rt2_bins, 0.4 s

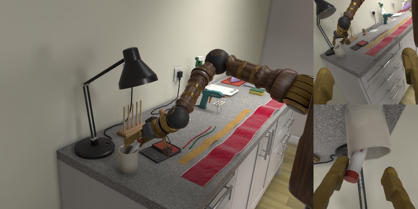R 476 -539 120, 45 -62 -64, 89 32 32, 50. L 397 74 241, -27 -96 -7, -96 27 -3, 100. Camera 815 308 602, -42 -84 -35, -90 43 5

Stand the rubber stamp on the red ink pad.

0 122 132 141 127 129 128 127 128 128 128 128 128 128 0
